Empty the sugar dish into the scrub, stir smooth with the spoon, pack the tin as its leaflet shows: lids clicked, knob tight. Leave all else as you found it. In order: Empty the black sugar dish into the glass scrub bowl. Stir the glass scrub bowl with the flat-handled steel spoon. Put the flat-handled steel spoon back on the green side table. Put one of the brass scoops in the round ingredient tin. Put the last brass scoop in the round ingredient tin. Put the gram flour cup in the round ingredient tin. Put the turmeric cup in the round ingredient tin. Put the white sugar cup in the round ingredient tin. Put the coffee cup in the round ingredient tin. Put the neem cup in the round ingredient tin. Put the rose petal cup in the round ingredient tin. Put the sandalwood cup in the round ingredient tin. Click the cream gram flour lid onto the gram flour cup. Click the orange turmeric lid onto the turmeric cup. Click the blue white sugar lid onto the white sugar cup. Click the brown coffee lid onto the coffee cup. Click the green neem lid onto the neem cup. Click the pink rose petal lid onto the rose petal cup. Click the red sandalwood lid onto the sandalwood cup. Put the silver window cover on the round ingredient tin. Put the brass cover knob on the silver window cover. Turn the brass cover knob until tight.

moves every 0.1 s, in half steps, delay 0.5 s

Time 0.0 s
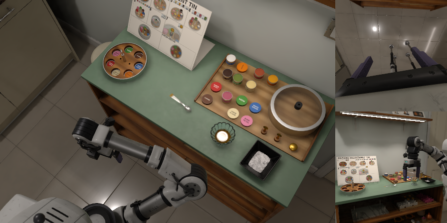C564 R420780344499600500594501465110e499753311

hold
R500496500
R500486500e500486500
R500472500e500470500
R500458500e500458500
R500450500e498454500
R500448500e498454500
R500454500e500458500
R500458500e500460500
R500462500e500462500
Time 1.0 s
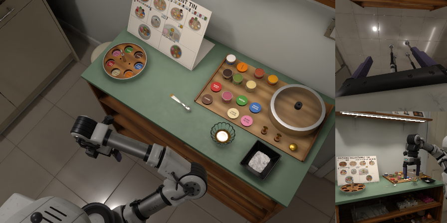C564 R420775345499600500594501465110e499750311

R500462500e500462500
R500464500e500462500
R500464500e500462500
R500464500e500462500
R500462500e500462500
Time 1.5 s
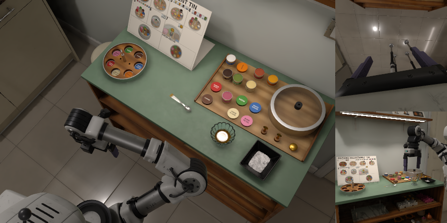C564 R420763344499600500594501465110e498738311

R500462500e500462500
R500462500e500462500
R500468500e502464500
R500482500e502474500
hold
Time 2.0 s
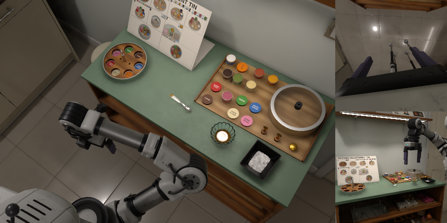C564 R420753344499600500594501465110e498728311

hold
hold
hold
hold
R532506505506512501460
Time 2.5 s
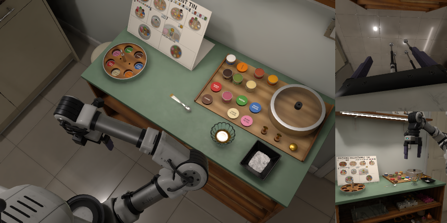C564 R420746344499600500594501465110e499719311

R565516512512526504460e534522420
R587520513516534504460e540522387
R591520514516536504460e532526385
R591522514516536504460e520522380
R593522514516536504460e513526387
R594520510516536502460e513540405
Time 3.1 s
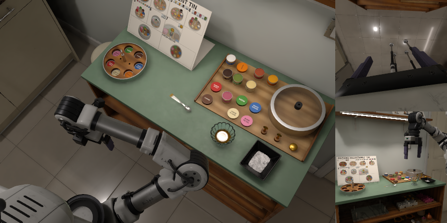C564 R422746345499600501593501463110e500720309

R592520508518536503500e506548420
R592522508518536503500e504552424
R592522506516536504500e499550427
R592520504516536504500
R593520502516536502500
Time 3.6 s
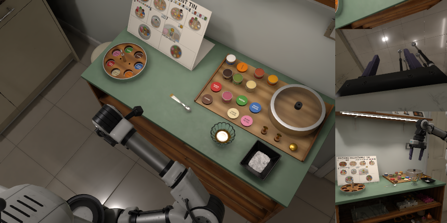C564 R446752349497599516576512436061e507727280

R591520500516536502500
R591522498516536502500
R592520496518538503500
R592520492517538505500
R591520488516536504500
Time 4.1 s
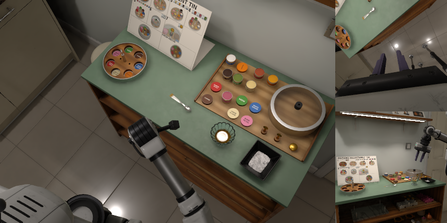C564 R471758350501595530551525418030e508740260

R592520484516536502500
R590520477516536502500
R589520473516536502500
R588522467516536504500
R588522465517536505500
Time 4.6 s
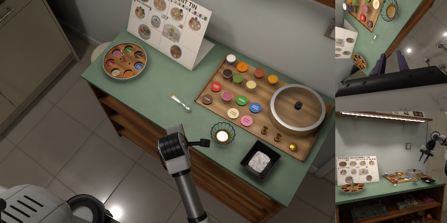C564 R495763349510590542520540410030e504753246

R589526461518536503500
R587532461516536502500
R587542461516536504500
R587552461516536504500
R578568463514534502500
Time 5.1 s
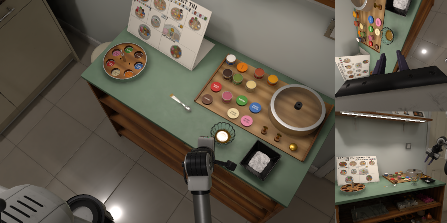C564 R519769343522584549490552415030e498764235

R563580471512528502500
R541584482508518501500
R524576489504510501500
R509546497
R500516498
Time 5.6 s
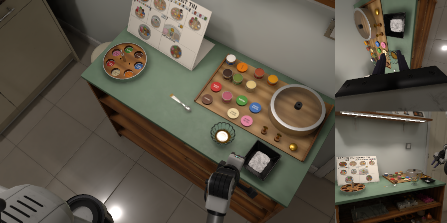C564 R542779332535578552462563432030e491776228

R498502500
hold
R501502504
R505516517
R510536528500502500500
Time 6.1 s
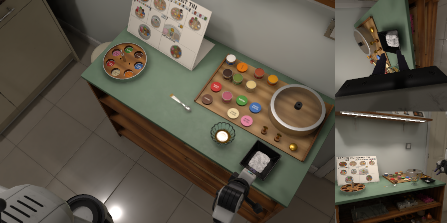C564 R553798327542575551451566443030e484789226

R510560526
R506574515
R501572506e478544509
R500558502
R500534502
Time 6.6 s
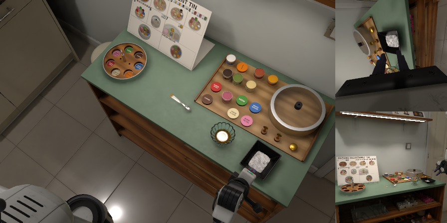C564 R553799328542575551452566443030e485790227

R500512500
hold
hold
R511512510500500500488
R519524519
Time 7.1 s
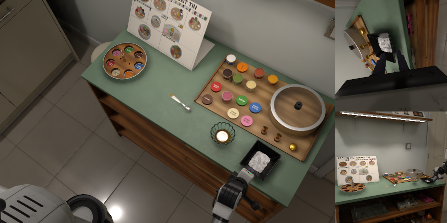C564 R554816332543575550451566443030e482799230

R521530523
R517528521
R515528519
R511526518
R509516509
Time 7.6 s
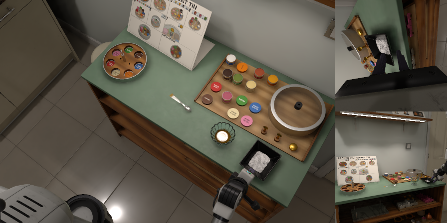C564 R556819333543575550451566443030e482800231

hold
hold
R500500500500500500482
hold
hold
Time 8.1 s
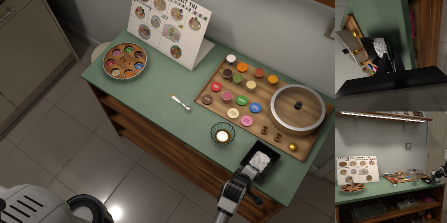C564 R560827338543575550451566443018e484802236

hold
hold
hold
R500494500
R500464500
R500428500500496500500
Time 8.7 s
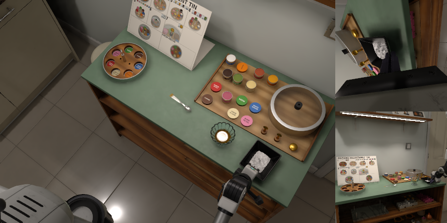C564 R560827338543575550451566443004e485802236

R495404503500488500500
R491402507500480498500e527452498
R486426510500470498500
R484456512500464500500
R484476512502462500500
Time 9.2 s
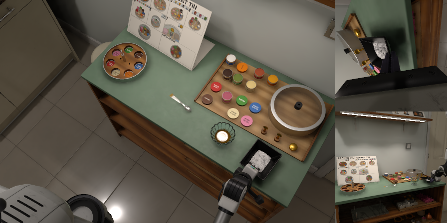C564 R560822338543575550451566443004e486800236

R482482511502460500500
R482484511498460500500
R482482511496462497500
R482482509493464493500
R482484509489464490500
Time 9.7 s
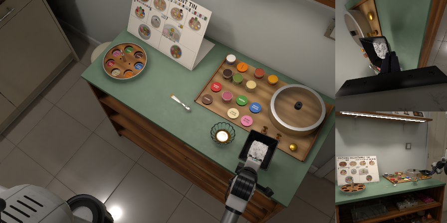C564 R557803341529575559467566432004e492789236

R482486509484470485500
R487488508479476481500
R489488506475482476500
R493490503476488474500
R493492503478494472500
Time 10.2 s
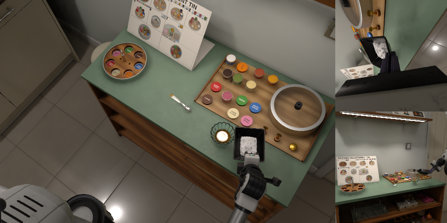C564 R552798344510577563494564423004e495785238

R496494501481498477500e509472507
R498496502490500486500
R500498500497500495500
hold
hold
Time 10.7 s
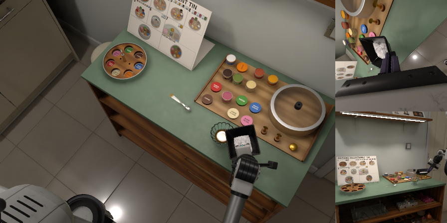C564 R549796345516586548520545413004e500774241

hold
R507486495493500491500
R513474492486500484500
R504472499483500477500
R495478505481500477500
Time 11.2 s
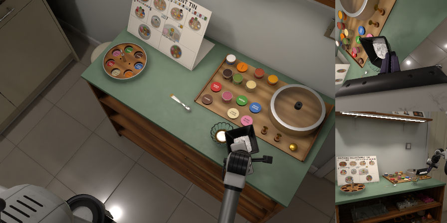C564 R549795346523588541523536410004e501770242

R488480510479498477500
R488478510481500477500
R486480510483500479500
R489484508485500481500
R488486510486498484500
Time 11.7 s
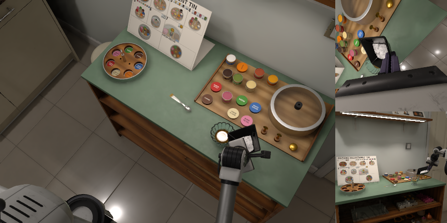C564 R550791345534588533527524407004e503764243

R488486510488500484500
R488486510488500484500
R488486510488500484500
R486488510486500484500
R486488510486500484500
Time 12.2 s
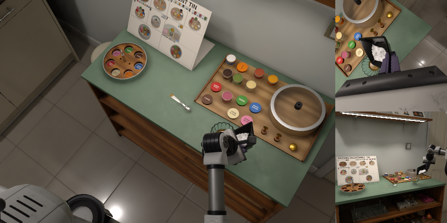C564 R547786348550585518530503405004e505753248

R486488512488500484500
R486488512488500486500e505480531
R486488512486500486500e505480533
R486488512486500484500e505480535
R484490512488500484500
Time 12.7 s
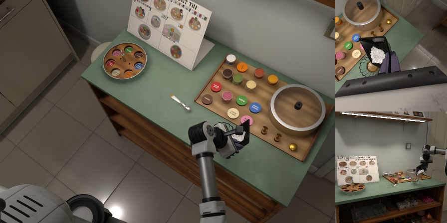C564 R543783351562578508529487405004e507745255

R484490512488500484500
R486490512486500484500e496456540
R486490514488500486500e492444541
R491492507491500491500e492460525
hold
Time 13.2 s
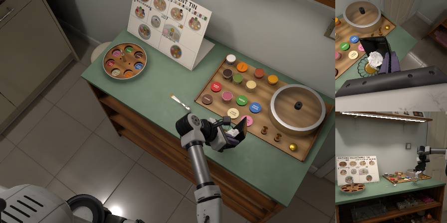C564 R540780354572569499526472408004e509739264

R500500500
hold
hold
R511506494510500512500
R522512487521500523500
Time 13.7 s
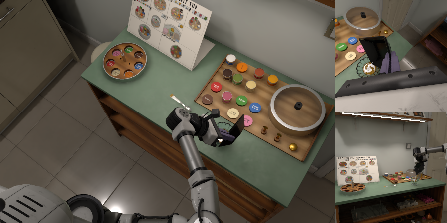C564 R537778356580560493522460411003e508730273

R527512484526500528500
R527510484526500528500
R526510486526500530500
R526510486526500530500
R524508486526500530500e493548452
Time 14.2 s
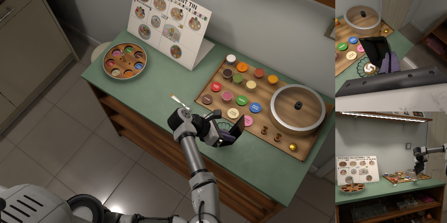C564 R538779356576565496524465409003e508730271

R522506485524500528500e493550456
R521504485524502528500e492552460
R519504485526504528500e491550466
R519510485527510524500e493546469
R517518484527516520500
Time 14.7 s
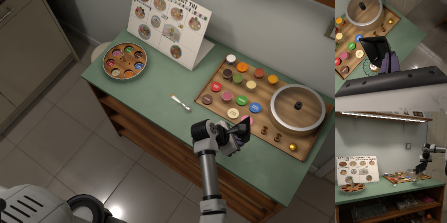C564 R545781352556582513530495405003e507740255

R514524488526522518500
R514528488524526516500
R514530488523528512500
R514532488523530512500
R512532488523530512500
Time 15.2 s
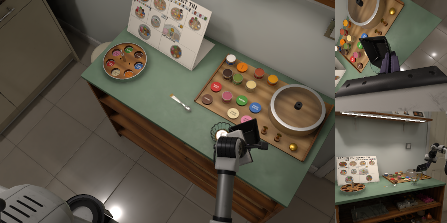C564 R550784348537587531523524406003e504753246

R512532488523530512500
R514532488523530510500
R514532490523530510500
R514534490523530512500
R512538488521530511500
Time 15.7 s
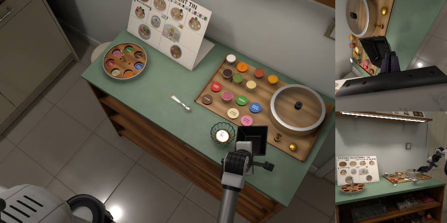C564 R554791344535584541496546411003e501765240

R512554488521528511500
R512572488521526509500
R509586493515520506500
R507590497510512503500
R502576498504506503500e475550504
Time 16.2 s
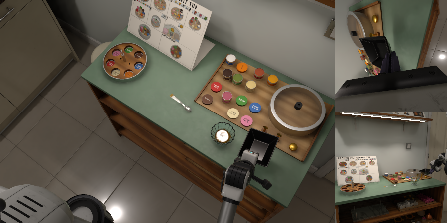C564 R558801341539579548468560427003e496777236

R500556498
R498530500
hold
hold
R500502500500500500515
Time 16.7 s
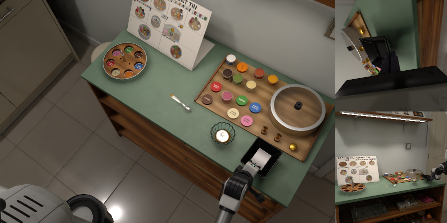C564 R560821339543575550452566443003e488793234

hold
hold
hold
hold
hold
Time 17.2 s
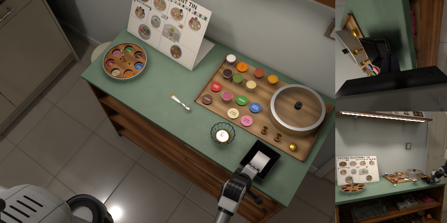C564 R560826339543575550451566443003e486798235

R493490493
R481468479
R473450476502504500500
R470446485504512503500
R467456505508520503512
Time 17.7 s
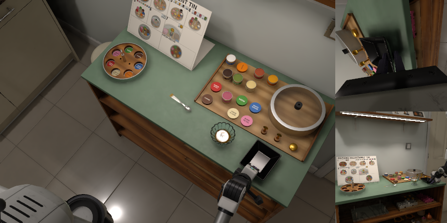C564 R560827339543575550451566443018e486798235

R464474521512530504500
R461486530516536504500
R459492532515536506500
R459496530515536506500
R459496530515536506500
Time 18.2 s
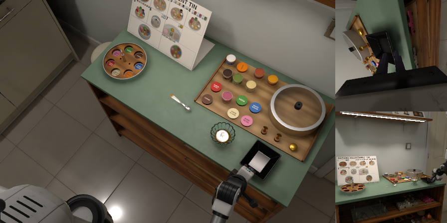C564 R554817335545574549448567447018e484796231

R459496528516536504500
R459498528516536504500
R457500530513536506500
R457500530513536506500e516514551
R459500528515536506500e530490543
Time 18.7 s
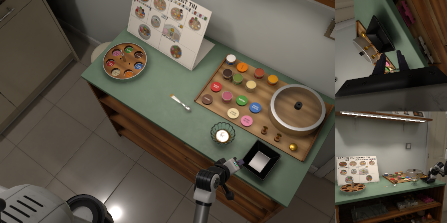C564 R544814343556571542432569475030e483803237

R459500528515536506500e540472541
R459500530513536506500e547464548
R461502530513536506500e546462556
R463502531515536506500e541464561
R465502531515538506500e538464567
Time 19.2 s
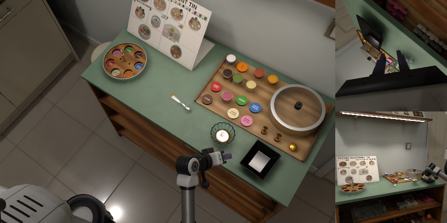C564 R533814350565569532426567508030e485811249

R465502533515536506500e535462572
R466502535513536506500e531464578
R466500535513536506500e528460579
R468500538513536506500e539424577
R468502538515536506500e541396577
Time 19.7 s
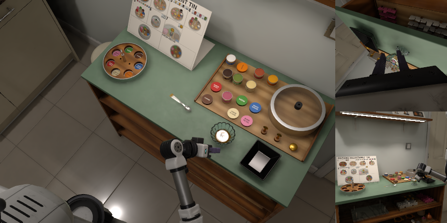C564 R523814358570569518431560540030e496803262

R472502536516536504500e531394576
R472502538515536506500e514416579
R474502540513536506500e502438579
R474502540513536506500e495452574
R475502543515536506500e489462569
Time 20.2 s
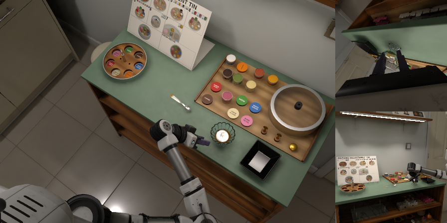C564 R514814368571571504446550568030e505791282

R475502545515536506500e486472565
R477502545515536506500e482480562
R479502545515536506500e481476560
R481502548515536506500e479472557
R481504548513536506500e477468555
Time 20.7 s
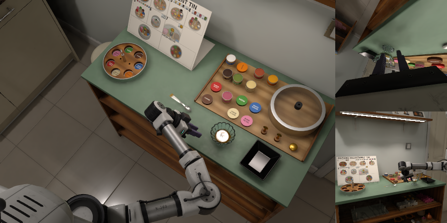C564 R507814379567574490471538588030e508770302

R482504550513536506500e473464559
R482504550516536504500e473460555
R482502550516534504500
R482504550515534506500
R482508550513536506500
